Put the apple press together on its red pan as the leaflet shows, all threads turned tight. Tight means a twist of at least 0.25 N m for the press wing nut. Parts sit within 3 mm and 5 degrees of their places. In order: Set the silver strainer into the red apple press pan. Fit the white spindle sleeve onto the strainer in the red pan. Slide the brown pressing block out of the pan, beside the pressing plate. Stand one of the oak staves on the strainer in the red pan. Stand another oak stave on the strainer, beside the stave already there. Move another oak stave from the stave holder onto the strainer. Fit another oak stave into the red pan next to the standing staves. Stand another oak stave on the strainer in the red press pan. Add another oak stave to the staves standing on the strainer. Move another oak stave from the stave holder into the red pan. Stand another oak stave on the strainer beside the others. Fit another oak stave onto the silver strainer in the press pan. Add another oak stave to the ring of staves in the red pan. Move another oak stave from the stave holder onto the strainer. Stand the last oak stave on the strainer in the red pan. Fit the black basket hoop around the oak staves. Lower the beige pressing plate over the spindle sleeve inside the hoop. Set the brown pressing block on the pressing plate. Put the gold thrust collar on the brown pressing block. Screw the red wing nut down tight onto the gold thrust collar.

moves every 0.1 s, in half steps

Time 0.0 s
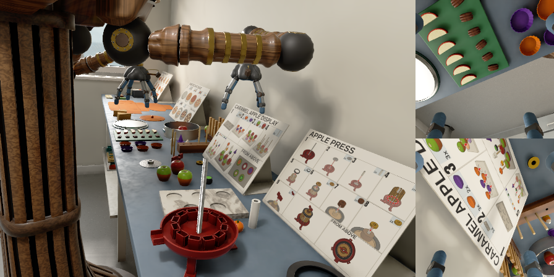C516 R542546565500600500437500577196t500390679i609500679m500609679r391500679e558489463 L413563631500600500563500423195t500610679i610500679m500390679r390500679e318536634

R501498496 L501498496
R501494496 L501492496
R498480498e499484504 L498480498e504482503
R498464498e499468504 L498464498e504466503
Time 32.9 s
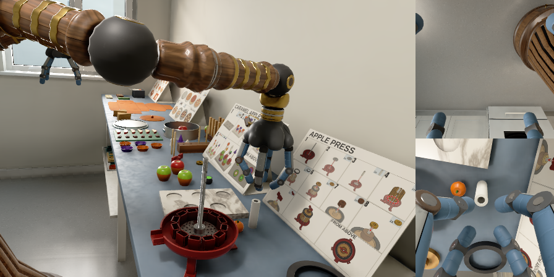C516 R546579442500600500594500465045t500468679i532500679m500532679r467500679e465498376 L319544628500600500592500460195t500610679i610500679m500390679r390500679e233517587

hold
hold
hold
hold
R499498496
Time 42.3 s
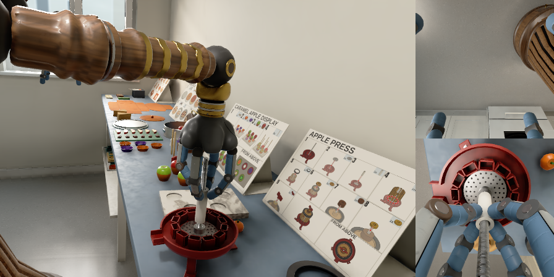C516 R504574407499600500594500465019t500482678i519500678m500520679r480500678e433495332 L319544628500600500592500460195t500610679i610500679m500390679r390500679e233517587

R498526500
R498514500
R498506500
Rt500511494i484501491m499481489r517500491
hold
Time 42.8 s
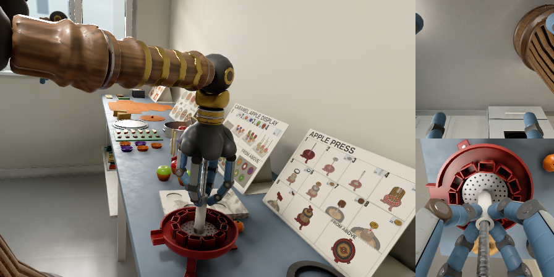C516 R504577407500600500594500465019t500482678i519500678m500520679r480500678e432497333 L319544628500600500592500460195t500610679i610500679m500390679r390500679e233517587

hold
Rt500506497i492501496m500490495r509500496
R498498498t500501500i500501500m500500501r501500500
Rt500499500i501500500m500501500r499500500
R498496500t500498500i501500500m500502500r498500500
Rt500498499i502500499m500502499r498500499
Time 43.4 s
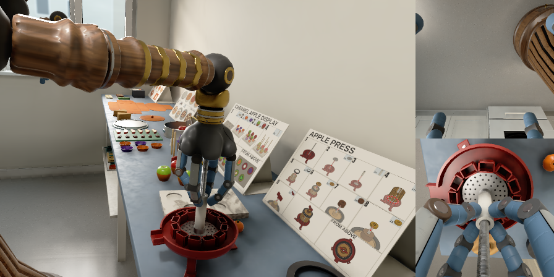C516 R504576408500600500594500465023t500480679i521500679m500522680r478500679e432497333 L319544628500600500592500460195t500610679i610500679m500390679r390500679e233517587

R498496498t500498499i502500499m500502499r498500499
R498496498t500493500i507500500m500506500r493500500
R498490498r494500500
R498466500m500504500
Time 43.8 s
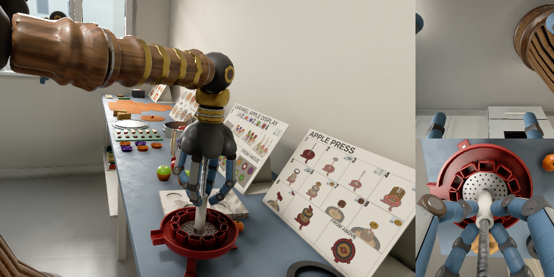C516 R504575407500600500594500465034t500474679i526500678m500527679r473500679e432496333 L319544628500600500592500460195t500610679i610500679m500390679r390500679e233517587

R498440500r499500500
R498422498e505458495
R498414498e505452495
R498410498500500500500e506450497
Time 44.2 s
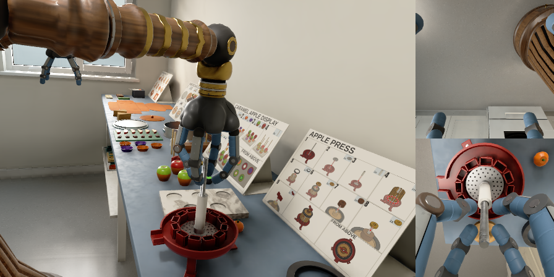C516 R504562407500600500594500465037t500472679i528500679m500528679r472500679e433488331 L319544628500600500592500460195t500610679i610500679m500390679r390500679e233517587

R500414500e506454499
R500430500e506462501
R498450500e507472503
R498474498
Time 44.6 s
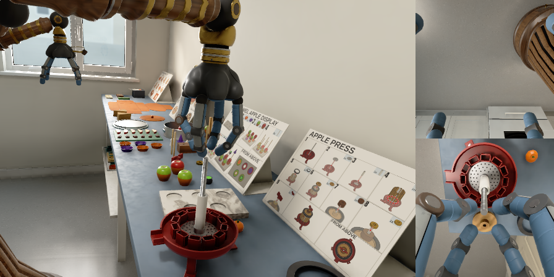C516 R504544408500600500594500465037t500472679i528500679m500528679r472500679e434480331 L319544628500600500592500460195t500610679i610500679m500390679r390500679e233517587

hold
hold
hold
R498498500
Rt500497500i503500500m500503500r497500500
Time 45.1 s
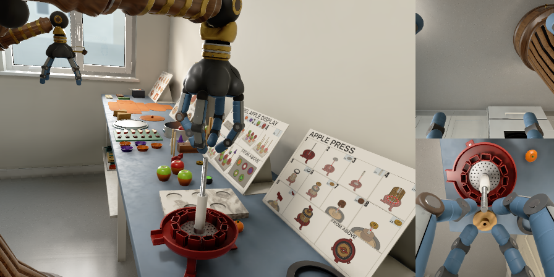C516 R504544407500600500594500465037t500472679i528500679m500528679r472500679e434479331 L319544628500600500592500460195t500610679i610500679m500390679r390500679e233517588

Rt500491500i509500500m500509500r492500500
Rt500486500i514500500m500514500r486500500
Rt500483500i518500500m500517500r483500500
Rt500483500i519500500m500518500r481500500
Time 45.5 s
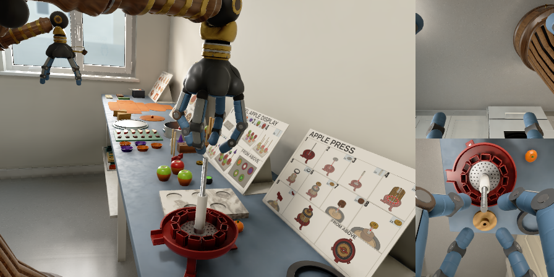C516 R504543408500600500594500465062t500459679i540500679m500540679r460500679e434479331 L319544628500600500592500460195t500610679i610500679m500390679r390500679e233517588

Rt500482500i519500500m500519500r481500500
Rt500482500i519500500m500519500r481500500
Rt500482500i519500500m500519500r481500500
Rt500482500i519500500m500519500r481500500
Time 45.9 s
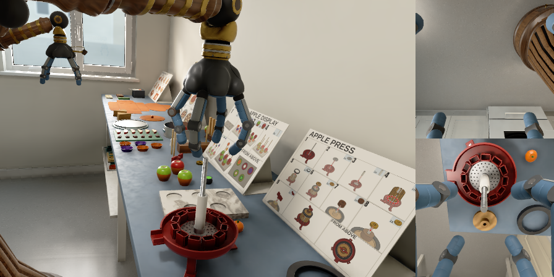C516 R504543408500600500594500465101t500439679i560500679m500560679r441500679e434479331 L319544628500600500592500460195t500610679i610500679m500390679r390500679e233517588

Rt500489500i512500500m500512500r488500500
Rt500488500i494500500m500493500r492500500
Rt500488499i493500500m500492500r492500500
Rt500488499i493500500r492500500
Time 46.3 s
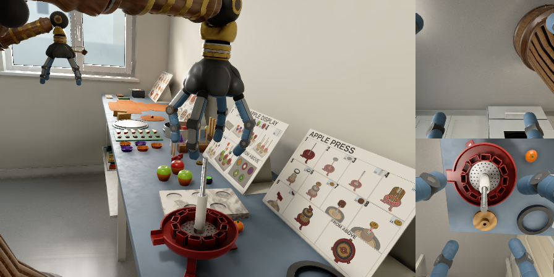C516 R504543408500600500594500465127t500420679i567500679m500566679r424500679e434479331 L319544628500600500592500460195t500610679i610500679m500390679r390500679e233517588

Rt500488499i494500500m500493500r492500500
Rt500488498i494500500r492500499
Rt500488498i494500500m500494500r492500499
Rt500488497i495500500m500496500r492500499
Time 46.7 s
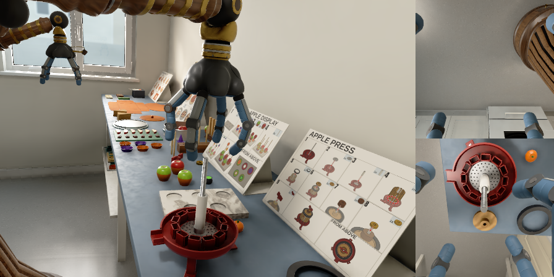C516 R504543408500600500594500465136t500405677i561500679m500560679r415500678e434479331 L319544628500600500592500460195t500610679i610500679m500390679r390500679e233517588

Rt500488497i496500500r492500499
Rt500488497r492500499
Rt500489496r492500499
Rt500489496r492500499
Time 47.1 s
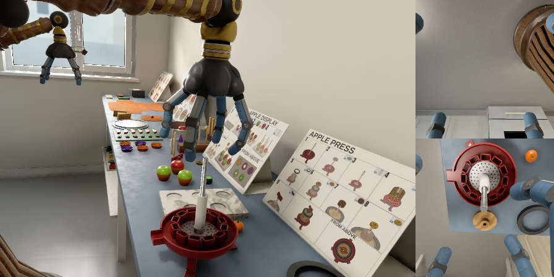C516 R504543408500600500594500465148t500390673i558500679m500558679r405500677e434479331 L319544628500600500592500460195t500610679i610500679m500390679r390500679e233517588

Rt500490496r492500498
Rr492500498
R495498509t500494498r492500498
R491494528t500496499r492500498
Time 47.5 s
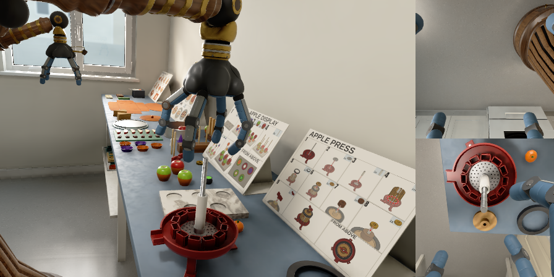C516 R504543408500600500594500465158t500380669i557500679m500558679r396500675e434479331 L319544628500600500592500460195t500610679i610500679m500390679r390500679e233517588

R487490551t500496499r492500498
R482488572t500496499r492500497e536494530
R480488583t500496499r492500497e544492539
R479486585t500496498r492500497e547490545
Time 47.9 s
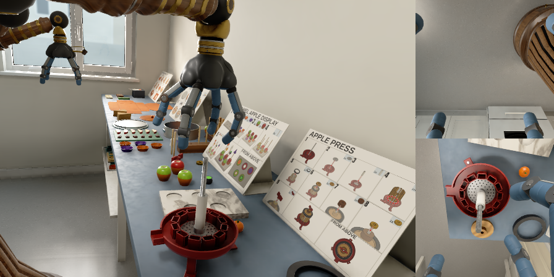C516 R501542420500600500594500465163t500375668i557500679m500558679r388500673e442478338 L319544628500600500592500460195t500610679i610500679m500390679r390500679e233517587

R478486583t500496498r492500497e545492545
R478486583t500496498r492500497e543496545
R478486583t500497499r492500496e543496549
R480486581t500497499r492500496e544494555
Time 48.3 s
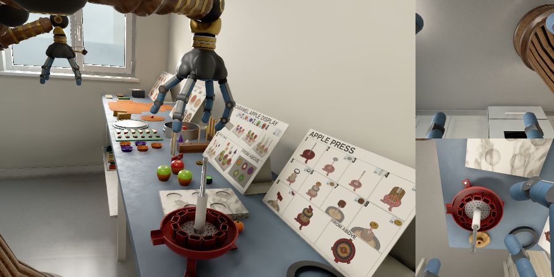C516 R496538442500600499593500465169t500369666i557500679m500558679r377500669e451476348 L319544628500600500592500460195t500610679i610500679m500390679r390500679e233517587

R482488570t500497499r493500497e537494548
R487490553t500497499r495500498e527492536
R491494530t500497498r496500498e516496523
R496496511t500496498r496500498
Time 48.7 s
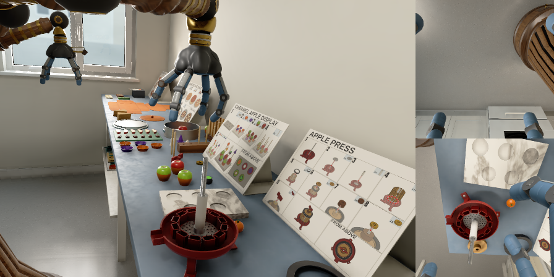C516 R494537454500600499594500465172t500366664i557500679m500558679r370500666e458474357 L319544628500600500592500460195t500610679i610500679m500390679r390500679e233517587

R498498498t500496498r496500498
Rt500496498
Rt500496497r497500498
Rt500496497r497500498
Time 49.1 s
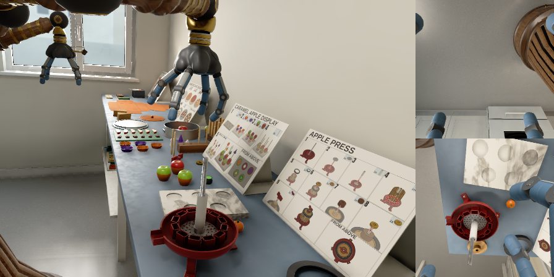C516 R494536454500600500594500465178t500361661i557500679m500558679r366500664e458475357 L319544628500600500592500460195t500610679i610500679m500390679r390500679e233517587

Rt500496497 B499499499
Rt500497497 B497494496
Rt500497498r498500499 B494485490
Rt500497498r498500499 B490474483
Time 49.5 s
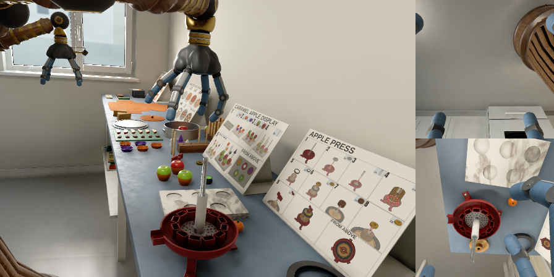C516 R493536450500600499593500463182t500356657i557500679m500558679r365500663e456474352 L321545626501600500591499459195t500610679i610500679m500390679r390500679e234517585

Rt500500499r498500499 B485464476
Rt500499499r498500499 B482455470
Rr498500499 B479449465
Rt500502501r498500499 B476444462
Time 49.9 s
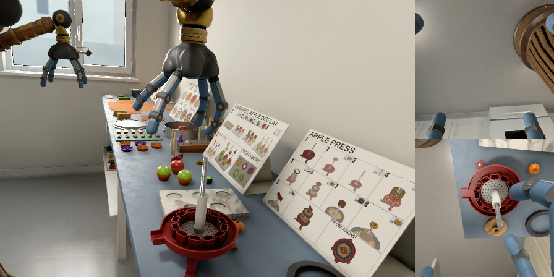C516 R491536419500600499590500456184t500355656i557500679m500558679r363500662e444475320 L332544607500600500588500452195t500610679i610500679m500390679r390500679e244517572

Rt500502501r498500499 B475441460
B475440459
Rt500502501 B474441459
B475443461
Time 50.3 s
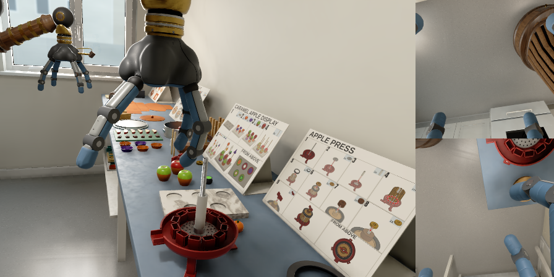C516 R481537365500600500583500445181t500357657i557500679m500558679r360500661e424474278 L350544573500600500580500440195t500610679i610500679m500390679r390500679e256517553

B477447463
B480452467
B483459472
B487468478
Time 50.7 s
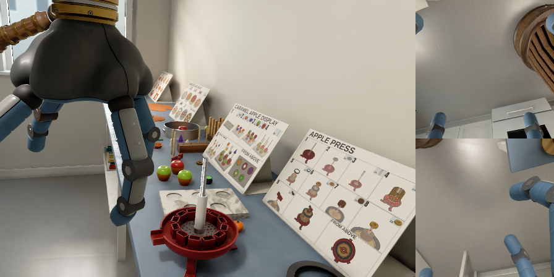C516 R468537325500600500577500436180t500358658i557500679m500558679r360500661e403475246 L359544546500600501574500432195t500610679i610500679m500390679r390500679e264517537

B491478485
B496489492
hold
hold
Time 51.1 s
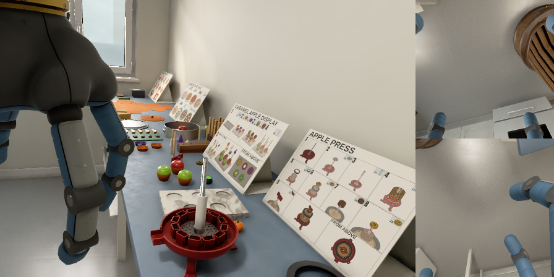C516 R464537315500600500575500434180t500358658i557500679m500558679r360500661e397475237 L361544539500600500572500430195t500610679i610500679m500390679r390500679e267517532

hold
hold
hold
hold
